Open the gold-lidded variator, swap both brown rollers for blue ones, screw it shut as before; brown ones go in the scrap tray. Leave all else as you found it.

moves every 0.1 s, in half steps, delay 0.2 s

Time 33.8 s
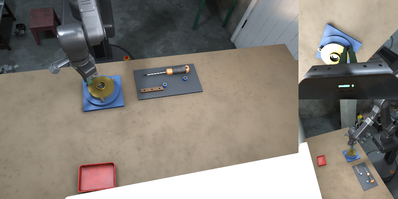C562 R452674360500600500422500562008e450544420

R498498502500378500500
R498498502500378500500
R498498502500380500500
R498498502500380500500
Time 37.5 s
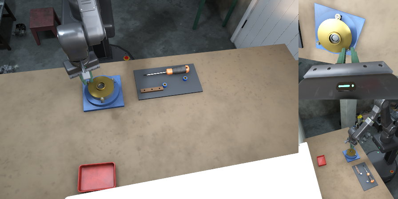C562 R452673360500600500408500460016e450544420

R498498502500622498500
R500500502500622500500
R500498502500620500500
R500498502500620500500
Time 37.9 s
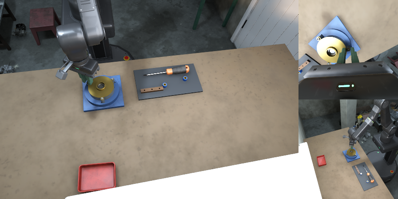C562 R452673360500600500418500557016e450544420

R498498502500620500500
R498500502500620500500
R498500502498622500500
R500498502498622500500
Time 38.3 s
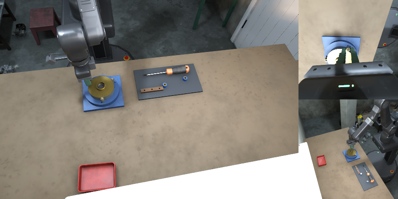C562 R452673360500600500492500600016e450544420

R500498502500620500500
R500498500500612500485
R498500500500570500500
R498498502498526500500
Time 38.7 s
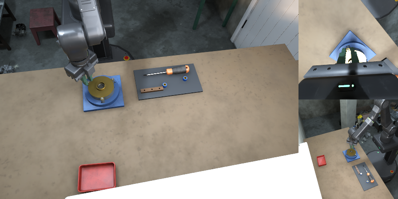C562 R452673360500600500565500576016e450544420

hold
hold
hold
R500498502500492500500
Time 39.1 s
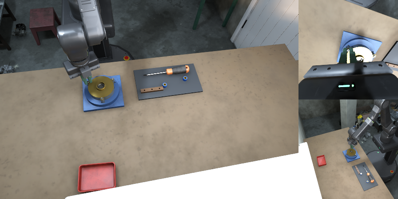C562 R452673360500600500586501551008e450544420

R500498502500450500500
R500498502500404500500
R498498502500384500500
R498498502500380500500
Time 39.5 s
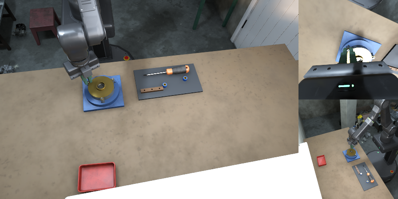C562 R452673360500600500577501564008e450544420

R498498502500380500500
R498498502500380500500
R500498502500380500500
R500498502500378502500
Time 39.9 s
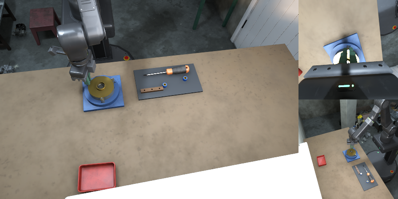C562 R452673360500600499489501599008e449544420

R500498502500378502500
R498498502500380500500
R498498502500380500500
R498498502500380502500
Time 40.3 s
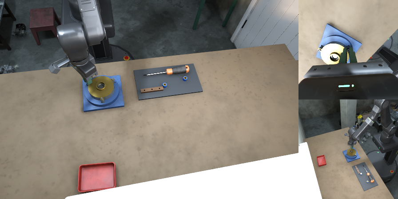C562 R452673360500600500415500553008e449544420

R498498502500378502500
R498498502500378500500
R498498502500380500500
R498498502500380500500
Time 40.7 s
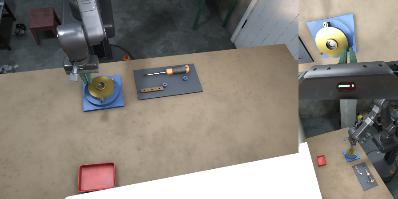C562 R452673360500600500403500477008e450544420

R498498502500380502500
R498498500500380502500
R498498500500378500500
R498498502500378500500
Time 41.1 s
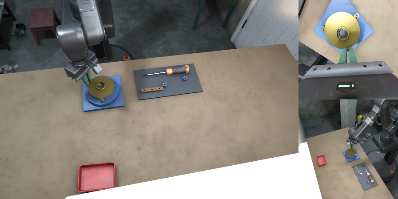C562 R452673360500600500457500410008e449544420

R498498502500380500500
R498498502500380500500
R498498502500380500500
R498498502500378500500
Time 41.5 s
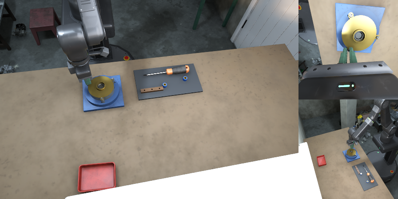C562 R452673360500600500553500416008e449544420

R498498502500378500500
R498498502500388500510
R498498502500430500508
R500498502500474500500
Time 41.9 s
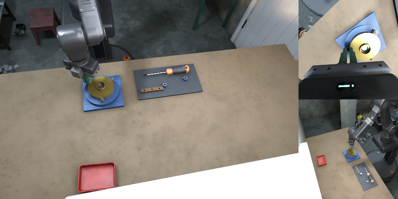C562 R452673360500600500598500479008e450544420

hold
hold
R498500500
hold
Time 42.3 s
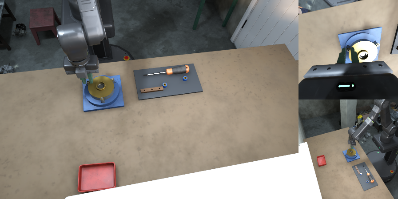C562 R452673360500600500599500510016e450544420

hold
R500498502
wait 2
R498498502498550500500
R498498502498600500500
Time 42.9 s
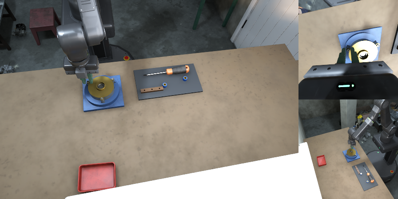C562 R452673360500600500600500510016e450544420

R500498502500618500500
R500500500500620500500
R500500500500622500500
R498498502500622500500
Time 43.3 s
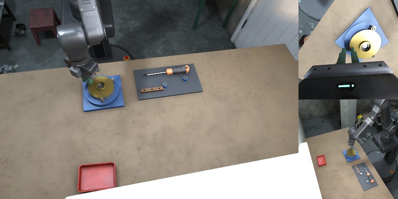C562 R452673360500600500583500444016e450544420

R498498502500620500500
R498498502498620500500
R500500502498620500500
R500498502500620500500
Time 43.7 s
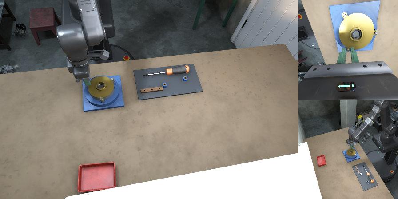C562 R452673360500600500508500400016e450544420

R500498502500620498500
R498498502500622498500
R498500502500622500500
R500500502500620500500
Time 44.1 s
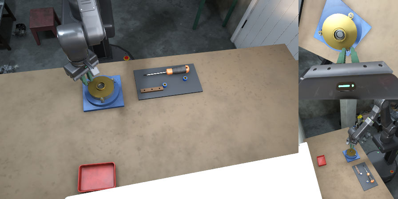C562 R452673360500600500427500432016e450544420

R500498502500620500500
R498498502500620500500
R498498500500620500500
R500500502500622500500
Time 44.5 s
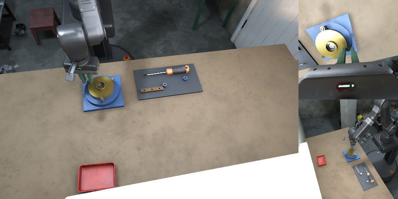C562 R452673360500600500401500515016e450544420

R500498502500622500500
R500498502498620500500
R498498502498620500500
R498500502500620498500
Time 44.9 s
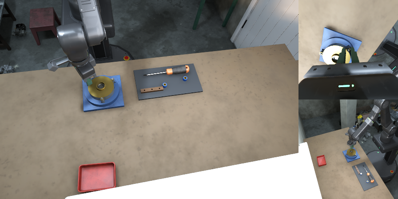C562 R452673360499600500460500592016e450544420

R498500502500622498500
R500498502500622500500
R500498502500620500500
R500498500498612500485
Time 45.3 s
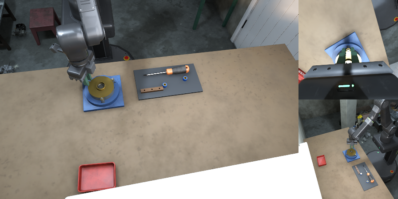C562 R452673360500600500537500593016e449544420

R498498502498570500500
R500498502500526500500
hold
hold
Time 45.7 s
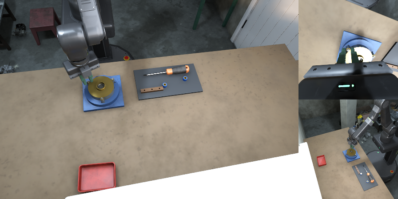C562 R452673360500600500585500552012e449544420

hold
R500500502500492500500
R500500502500450500500
R500500502500404500500
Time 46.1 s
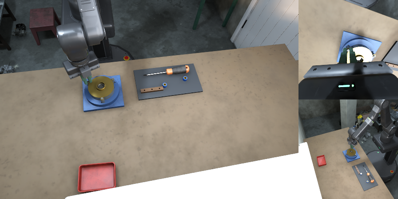C562 R452673360500600500585500552008e450544420

R500500502500384500500
R500500502500380500500
R500500502500380500500
R500500502502380500500
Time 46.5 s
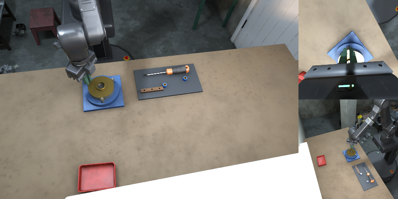C562 R452673360499600500533501594008e450544420

R500500502502378500500
R500500502500378500500
R500500502500380500500
R500500502500380500500
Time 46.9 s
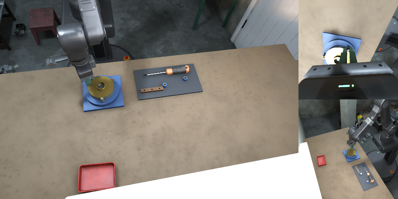C562 R452673360500600500446500584008e450544420

R500500502500380500500
R498500502500380500500
R498500502500378500500
R498500502500378500500
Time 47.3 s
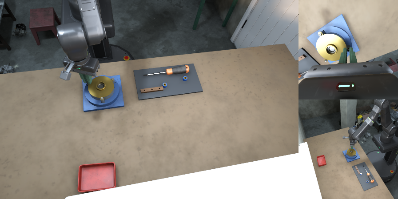C562 R452673360500600499401500511008e450544420

R500498502500380502500
R500498502500380502500
R498500502500380500500
R498500500500380500500
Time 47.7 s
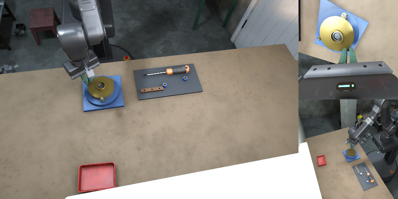C562 R452673360500600500438500422008e450544420

R498500500500378500500
R498498502500378500500
R498500502500380500500
R498500502500380502500
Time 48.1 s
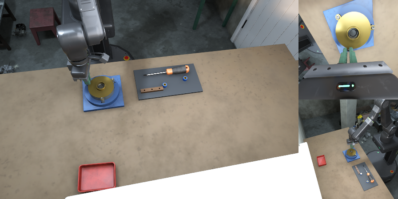C562 R452673360500600500523500403008e449544420

R498500502500380500500
R498500502500378500500
R498500500500378500500
R500500500500388500510
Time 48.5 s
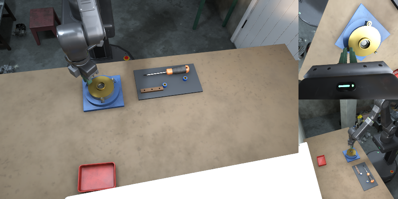C562 R452673360500600500585500447008e449544420

R500500500498430500508
R500500500498474500500
hold
hold
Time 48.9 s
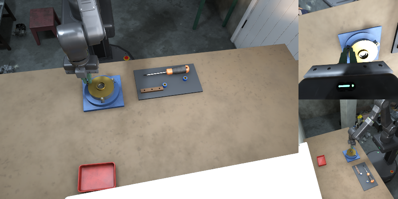C562 R452673360500600500600500510008e450544420

R498498502
hold
hold
hold
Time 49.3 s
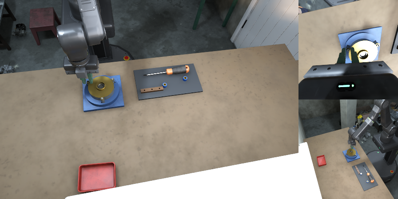C562 R452673360500600500600500510016e450544420

R500498502500550500500
R500498502500600500500
R500500502500618500500
R498500502500620500500
R498498502500620500500
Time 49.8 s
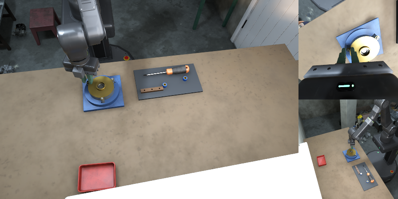C562 R452673360500600500597500474016e450544420

R500498502500620500500
R500498500498622500500
R500500502498622500500
R498500502500620498500
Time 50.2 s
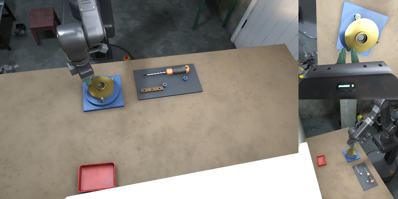C562 R452673360500600500541500409016e450544420

R498498502500620498500
R498498502500620500500
R500498502500620500500
R500498502500620500500
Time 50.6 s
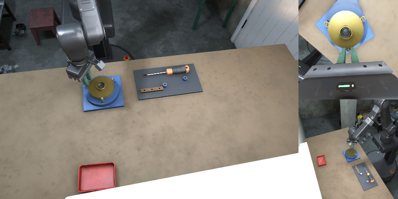C562 R452673360500600500444500417016e449544420

R500498502500622500500
R498500502500622500500
R498500500500620500500
R500498500500620498500
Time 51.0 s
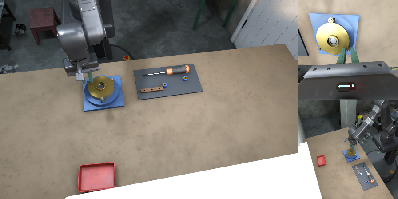C562 R452673360500600500402500481016e450544420

R500498502500612498485
R498498502500572500500
hold
hold
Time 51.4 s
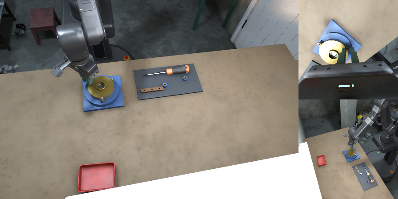C562 R452673360500600500423500563016e449544420

hold
hold
R500500502500492500500
R500500502500450500500
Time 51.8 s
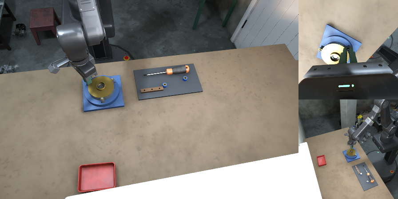C562 R452673360500600500430500572008e449544420

R500500502500406500500
R500500502500384500500
R500500502500380500500
R500500502500380500500
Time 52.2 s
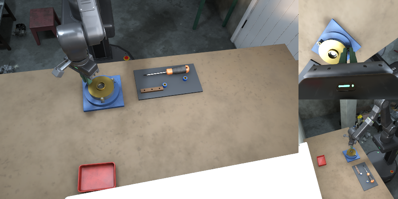C562 R452673360500600500410500543008e450544420

R498500502500380500500
R498500502500380500500
R498500502500380500500
R500500502500378500500
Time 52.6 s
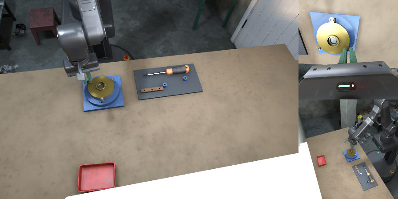C562 R452673360500600500410500456008e450544420

R500500502500378500500
R498500502500380500500
R498500502500380500500
R500500502500380500500
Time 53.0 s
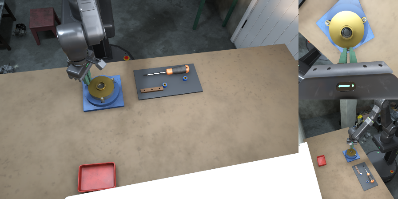C562 R452673360500600500479500402008e449544420

R500500502500380500500
R500498502500378500500
R498496502500378500500
R498492500498380500500
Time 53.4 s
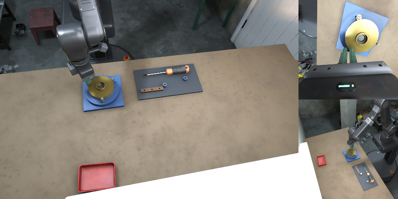C562 R452673360500600500563500422008e449544420

R498492500500388500500
R500492502500430500500
R500494502500474500500
hold
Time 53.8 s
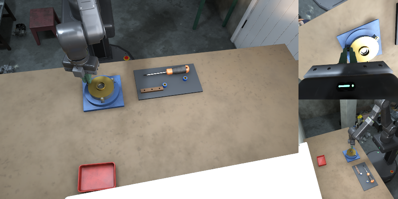C562 R452672360500600500600500498008e449544421

hold
hold
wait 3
R498488502
R502478502500506500500
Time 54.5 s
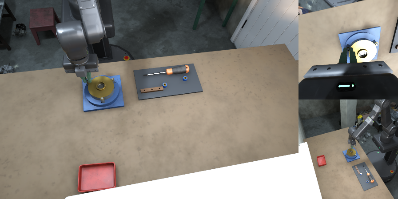C562 R452671360500600500600500510008e449543421

R525474501500534500500
R549478500500566500500
R571488499500590500500
R582496499500602498500
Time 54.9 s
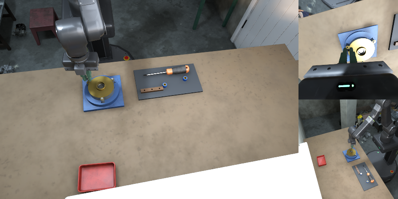C562 R454668360500600500600500499008e449542424

R587504498500606498500
R587506498500608500500
R587510498500608500500
R588512499500608500500
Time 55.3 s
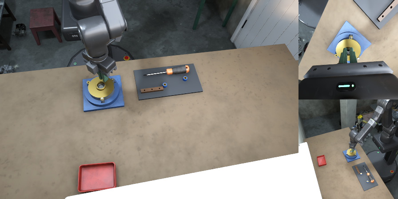C562 R471667359500600500575500434008e456544424

R586514500500608498500
R584518498498608498500
R579522497498604498500
R571524499500596498500
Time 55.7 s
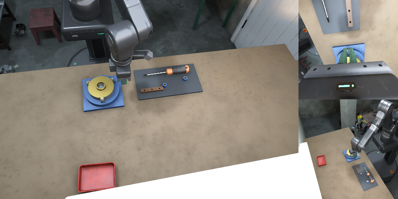C562 R490669359499600500504500400008e466548422

R555524500500578498500
R537522500500560500500
R518518500500540500500
R506512501500524498500
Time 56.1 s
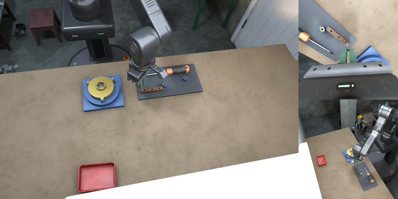C562 R506676358499600500435499424008e477554419

R500506502
hold
R498498502500500500500
hold
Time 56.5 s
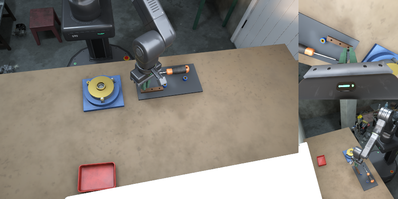C562 R508678358500600500424500435008e478555418

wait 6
R498502500
R498506500
R498508500
R498510500
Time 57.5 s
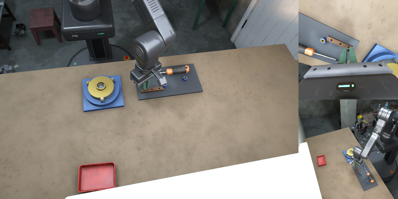C562 R508678358500600500424500435008e478555418

R498510500
R498510500
R497510503
R497510503
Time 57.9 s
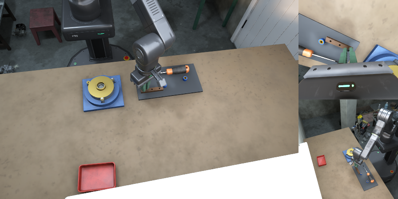C562 R508681358500600500424500435008e479557417

R498508500
hold
hold
R498498502
